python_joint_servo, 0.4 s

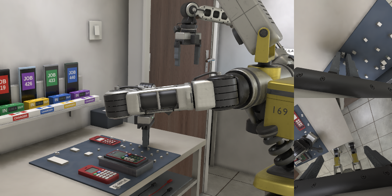R joints 134 17 -102 83 -49 98 -116, 401 -44 332, 0 0 -100, 0 -100 0, 110. L joints 78 43 -86 107 80 -89 -80, 420 163 24, 0 0 -100, -58 81 0, 15. Torso joints 288. Base. Camera -486 1020 466, 71 -67 -20, -68 -73 2
right.servo_j([2.338, 0.300, -1.784, 1.443, -0.854, 1.704, -2.031])
right.gripper.move(0.110)
left.servo_j([1.357, 0.755, -1.500, 1.870, 1.401, -1.548, -1.405])
left.gripper.move(0.015)
torso.move(0.288)
base.move(0.000, 0.000, 0.000)

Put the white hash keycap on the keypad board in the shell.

left.servo_j([1.354, 0.754, -1.501, 1.869, 1.397, -1.545, -1.414])
left.gripper.move(0.008)
